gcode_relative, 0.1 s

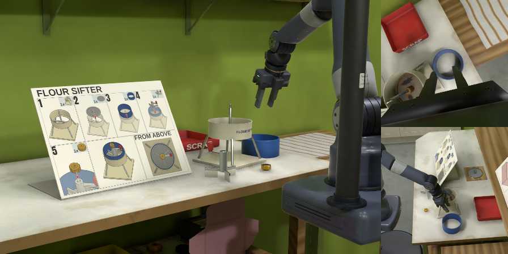R 535 -51 179, 41 -2 -91, -3 -100 1, 40. Base. Camera -968 1071 408, 86 -48 -16, -49 -87 1

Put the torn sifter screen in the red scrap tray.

G91 G1 X-3.5 Y21.4 Z10.2 A-0.3 B0.1 C2.1 S40.1
